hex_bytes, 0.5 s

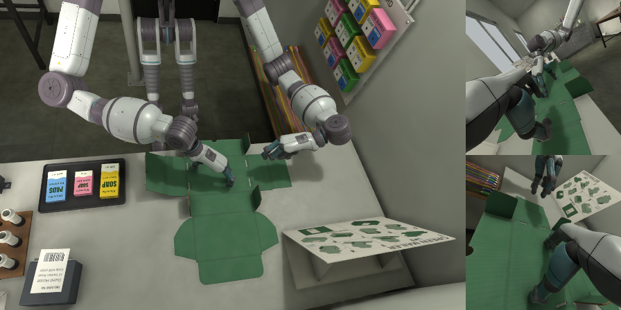R 82 984 485, 2 100 -2, 94 -3 -35, 119, tips 21 -12 151, 30 129 154, 6 130 154. L 303 917 535, -36 92 -12, 88 38 27, 37, tips 23 -18 142, 23 -98 144, 8 -54 93. Base. Camera 1005, 14 86 50, 99 -16 0

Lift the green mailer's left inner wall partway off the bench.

800800800800800800010800800800800800800800800800666B23836800800800B03800800800800800800800800800800800800
